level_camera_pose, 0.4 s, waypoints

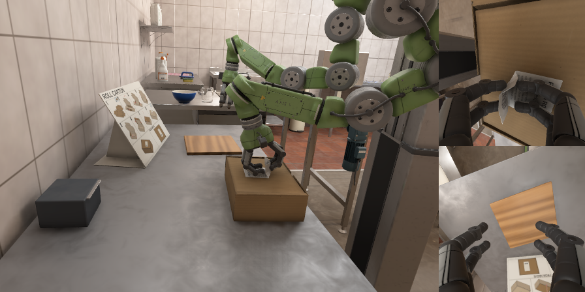R 45 229 1282, -8 100 1, -14 0 -99, 81, tips 18 -48 147, 18 49 147, -18 48 147, -18 -48 147. L 160 337 771, 36 93 3, -93 37 -10, 15, tips 19 15 127, 18 -15 127, -18 -21 128, -18 12 126. Base. Camera 404, 2 33 95, 100 -5 0
R511557571492600501486500401081t500500500i500500500m500500500r500500500 L540584443536593503407537490015t500500500i500500500m500500500r500500500 B500500500

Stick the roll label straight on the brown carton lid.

R511557570492600501486500401081 L541586443538592504408538490020t500499499i500493500m500506503r500498499
